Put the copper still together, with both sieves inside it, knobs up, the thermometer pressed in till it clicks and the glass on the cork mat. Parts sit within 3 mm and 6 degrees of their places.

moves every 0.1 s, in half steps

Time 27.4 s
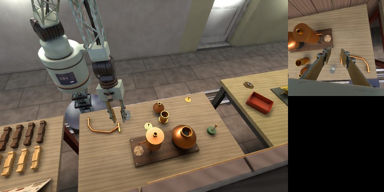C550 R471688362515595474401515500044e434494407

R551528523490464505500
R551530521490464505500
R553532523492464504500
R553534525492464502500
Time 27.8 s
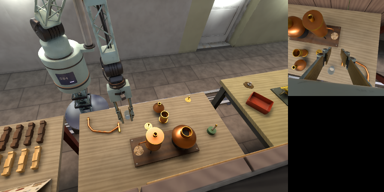C550 R484696367518594472405509470044e445501409

R555534525492464502500
R557536525492464500500
R560540527492464500500
R560542527492462500500
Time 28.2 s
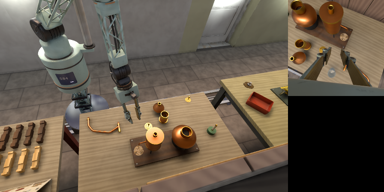C550 R496704373523593471416504446044e455509411

R564544531492462498500
R564548531494464496500
R568556530494462496500
R568560530496464496500
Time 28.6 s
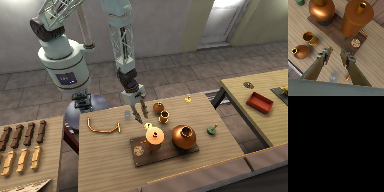C550 R510715379531592474434500425044e466520412

R560562527496468496500
R547556523498474496500
R529544514500482496500
R514532505500488496500
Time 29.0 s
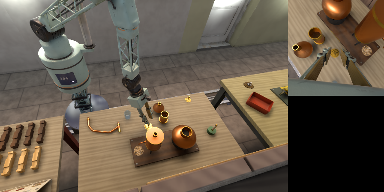C550 R519726383535591477447499415044e475531411

R502516500
hold
R498500500
hold
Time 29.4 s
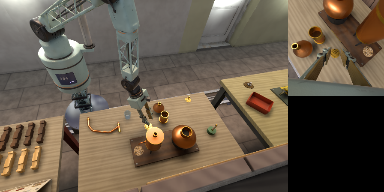C550 R519727384537590478449500414044e475534409

hold
hold
R502512498
R504526498
R504540498
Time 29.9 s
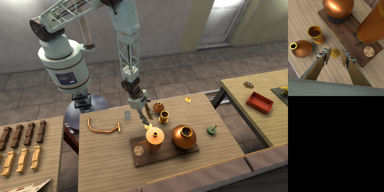C550 R519730383537590478449500414044e477536409

R504544500
R504540500500500500500
R500532500500500500466
R500516500
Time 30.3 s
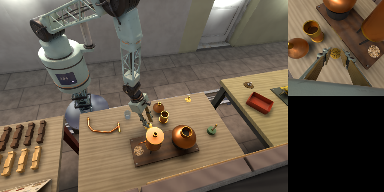C550 R520738383536591478449500414044e480544407

R500506500
R500502500
hold
hold
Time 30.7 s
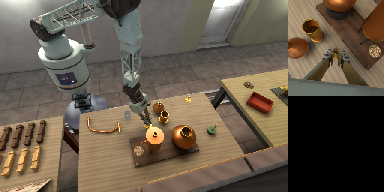C550 R520739383537590478449500414013e481545406

hold
R500500500500500500497
R500500500500500500497
R500500500500500500497
R500500500500500500506
R500494500
R500484500
R500464500
R502442500
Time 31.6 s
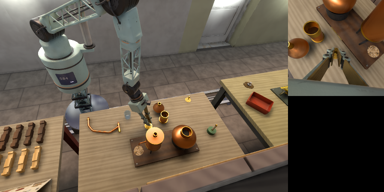C550 R520736383537590478449500414012e479542407

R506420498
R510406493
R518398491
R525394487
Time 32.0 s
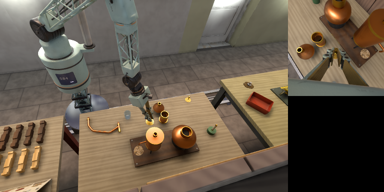C550 R522717382537590478449500414012e471525413

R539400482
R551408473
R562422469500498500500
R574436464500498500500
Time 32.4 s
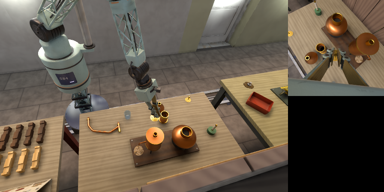C550 R532697377536591479449500414010e462511418

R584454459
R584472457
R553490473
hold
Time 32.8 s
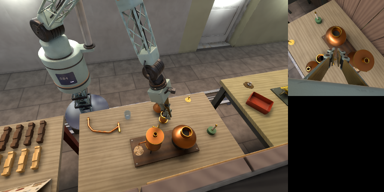C550 R546690369535591480449500414009e464513418

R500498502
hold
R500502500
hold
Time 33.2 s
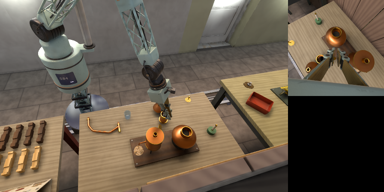C550 R547690369536591479449500414009e463513418

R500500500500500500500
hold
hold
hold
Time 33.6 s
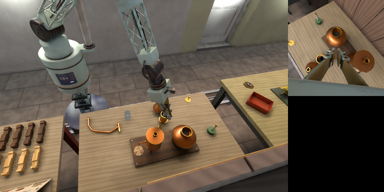C550 R547690369536591479449500414009e463513418

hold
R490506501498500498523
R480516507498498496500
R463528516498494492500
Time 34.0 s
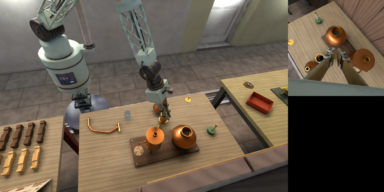C550 R544692370538590478450500413015e463513418

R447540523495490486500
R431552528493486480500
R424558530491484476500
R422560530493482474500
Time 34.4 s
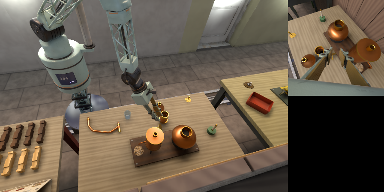C550 R530703376553582477459501409032e463517411

R423558528492482472500
R429562528493482474500
R437564525491482476500
R441566523493484478500
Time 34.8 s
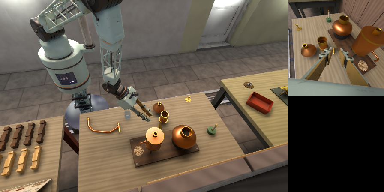C550 R515715382569570479471500404032e466536394

R451568519495486480500
R465564514495488482500
R480552507497492488500
R492536502500496492500
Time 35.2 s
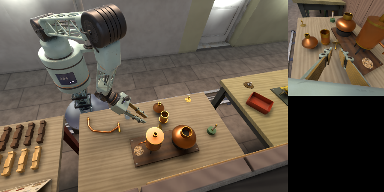C550 R509727385577562482477500403032e468560379

hold
R500506498500498500500
hold
hold
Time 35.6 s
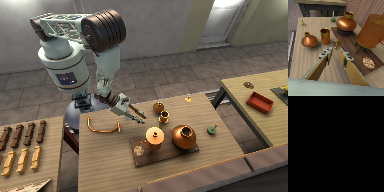C550 R509728384577561483478500402032e468563377

R500500500500500500500
R500500500
R506506498
R516512497
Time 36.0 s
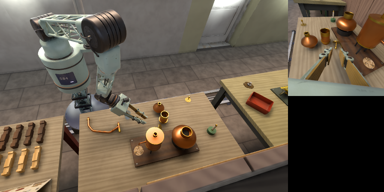C550 R509728384577561483478500402032e468563377

R528522494
R540530492
R547536489
R549538489
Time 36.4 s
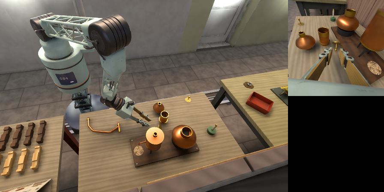C550 R518735382578561483479500402032e472568379

R547538489
R546536492
R540530492
R532524492
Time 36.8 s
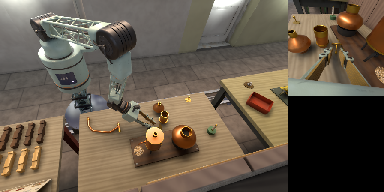C550 R528743380578561483479500402032e477574382

R524520495
R520514497500502500478
R514510497
R508506498
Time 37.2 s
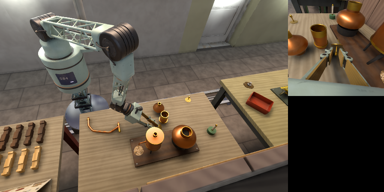C550 R532746379578561483478500402020e479577384

R502504498
hold
R500502500
R500502500498500500497
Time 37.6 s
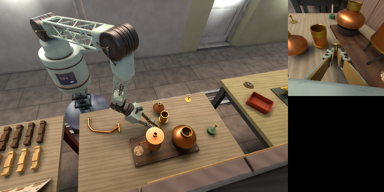C550 R532746379577561483478500402013e479577384

R500502500498500500497
R500502500500500500497
R500502500500500500506
hold
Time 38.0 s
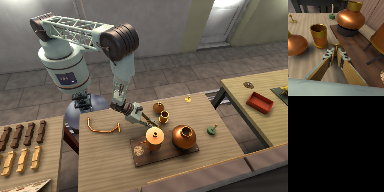C550 R532746379578561482478500402013e479578384

hold
R498494504
R498484508500498502500
R498480508490492509500
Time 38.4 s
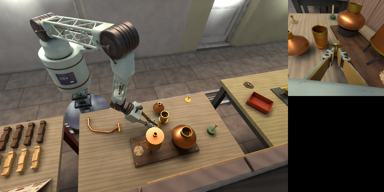C550 R531744381577561482479499402013e480576385

R498484506479484517500
R498486506473480521500
R496488508473480521500
R496488506473482521500
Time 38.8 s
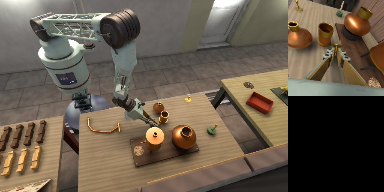C550 R531741382571568481495478403013e480567390

R496490506473482519500
R498490506473482519500
R496492506471482522500
R496492504471482522500
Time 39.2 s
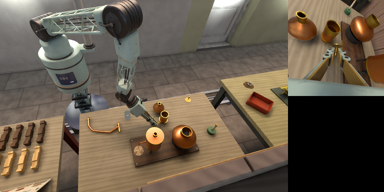C550 R530740383564573477511462408013e483560398

R496490506471482522500
R496492504473482519500
R496492506473482519500
R496494504471482522500
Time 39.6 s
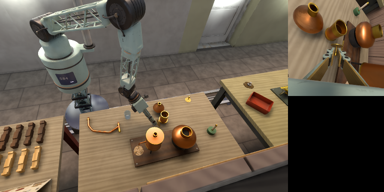C550 R529738384556577470532446422013e485555406

R496494506471482522500
R496494504471484520500
R494494504471484520500
R494494504471482520500
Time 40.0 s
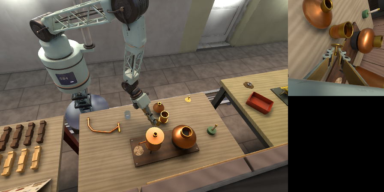C550 R528737385550578462551438440013e489553415

R494496506471482520500
R494496504471482520500
R494496504471482520500
R492498504471482520500
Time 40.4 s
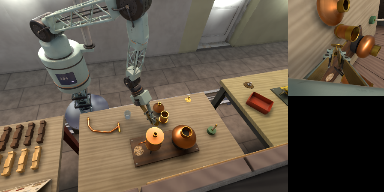C550 R527736386545576453567437461013e493553423

R492498506471482520500
R492498506471484520500
R492498506471484520500
R494500504471482520500
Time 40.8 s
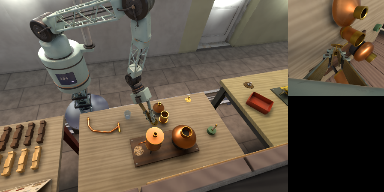C550 R525735387541572444580442484013e497556431

R494500504471482520500
R492502504471482520500
R492504506469482520500
R494506504469482520500
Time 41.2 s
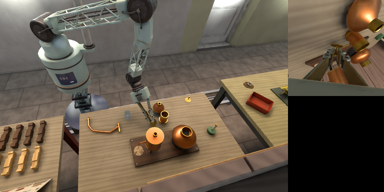C550 R524736388540565436588453507013e502562438

R494504504471482520500
R494506504471482518500
R496508504471482518500
R498510502471482518500
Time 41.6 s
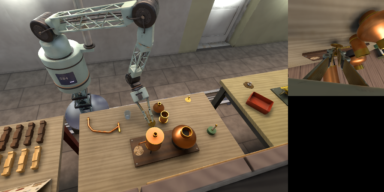C550 R523737389540557429591470528013e507571444

R498512502471480520500
R498512502471480520500
R500512500471482518500
R500514500473482518500
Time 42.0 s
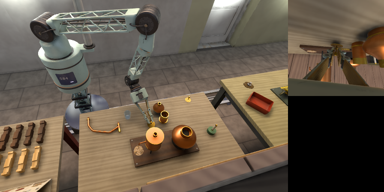C550 R522740389543548424589491545013e510582448

R498512502475484515500
R498508502484490509500
hold
hold
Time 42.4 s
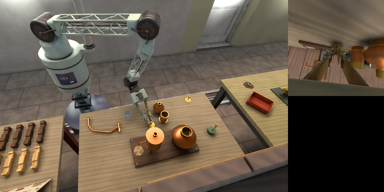C550 R522741389545544422586500550013e512590449

hold
R500502498
R500504498
R500506498
R500508500
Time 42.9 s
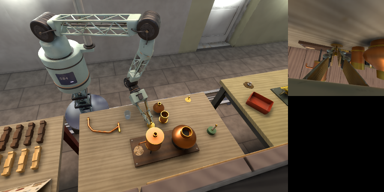C550 R522742389545544422586500550013e512590449

R500508500
R500508500
hold
hold
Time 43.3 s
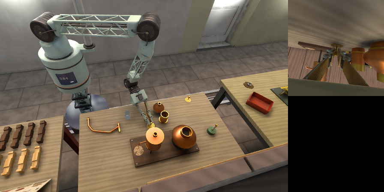C550 R522744389545543422586500550013e512592449

R500502500500500500517
hold
hold
R500502500
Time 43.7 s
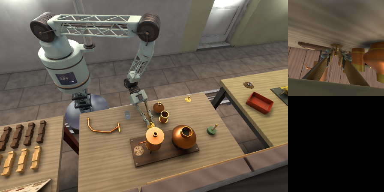C550 R522744389545543422586500550022e512593449

hold
hold
R500498500
R500488500
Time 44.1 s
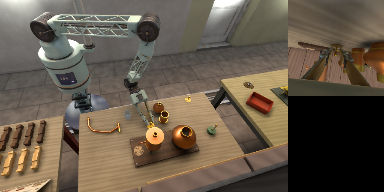C550 R522744389545543422586500550030e512593449

R500480500502500500500
R500478500506506496500
R500482500509514489500
R500488500515522485500
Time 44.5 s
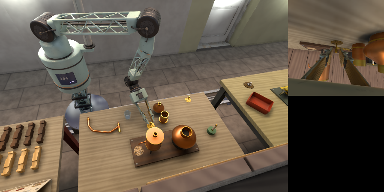C550 R522740389543545422589493545030e512587450

R500490500519526483500
R500490500519526483500
R498492500519528483500
R500494498521528481500
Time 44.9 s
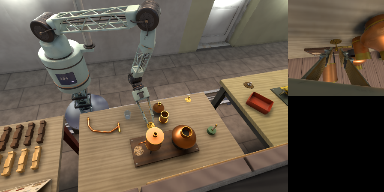C550 R522738389535550421594478527030e510579453

R500492500521528481500
R500494500521526483500
R500494500521526483500
R500494498521528483500
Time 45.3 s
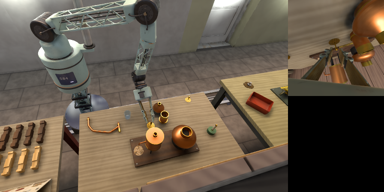C550 R522737389526558423592460501030e508571453

R500492500521528481500
R500494500521526481500
R500496498521526483500
R500494498521526483500
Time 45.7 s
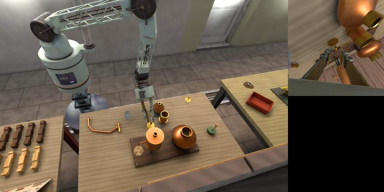C550 R522736389521565427585450480030e505563451

R500494500521526481500
R500494500521526481500
R500494498521526483500
R500494498521526483500
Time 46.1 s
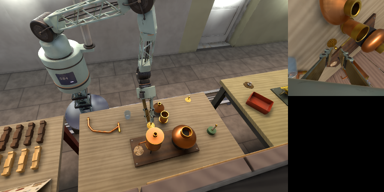C550 R522734388516573434569443455030e502556447

R502494498521526481500
R500496500521526481500
R500496498521526481500
R500494498521526481500
